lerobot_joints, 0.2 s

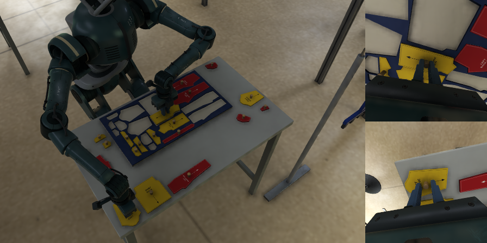R joints 88 50 -107 54 -80 74 -74, 551 -460 828, 0 0 -100, -97 22 0, 24. L joints 78 14 -93 104 78 -87 -101, 363 -15 840, 0 0 -100, 21 98 0, 12. Torso joints 354. Base. Camera 1004 -690 1998, -38 47 -80, 78 63 0
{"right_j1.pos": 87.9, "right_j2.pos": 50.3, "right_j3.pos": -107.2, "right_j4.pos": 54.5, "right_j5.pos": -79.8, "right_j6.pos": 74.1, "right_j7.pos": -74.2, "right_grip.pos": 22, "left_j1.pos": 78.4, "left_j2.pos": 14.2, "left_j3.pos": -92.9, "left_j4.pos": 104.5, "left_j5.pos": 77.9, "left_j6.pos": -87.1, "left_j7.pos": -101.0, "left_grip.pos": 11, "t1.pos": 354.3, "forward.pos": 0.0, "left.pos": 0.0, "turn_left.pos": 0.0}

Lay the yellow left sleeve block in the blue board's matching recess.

{"right_j1.pos": 87.1, "right_j2.pos": 50.0, "right_j3.pos": -107.2, "right_j4.pos": 53.9, "right_j5.pos": -79.7, "right_j6.pos": 73.5, "right_j7.pos": -74.4, "right_grip.pos": 22, "left_j1.pos": 77.8, "left_j2.pos": 14.1, "left_j3.pos": -93.4, "left_j4.pos": 104.1, "left_j5.pos": 77.1, "left_j6.pos": -86.6, "left_j7.pos": -101.2, "left_grip.pos": 0, "t1.pos": 354.3, "forward.pos": 0.0, "left.pos": 0.0, "turn_left.pos": 0.0}
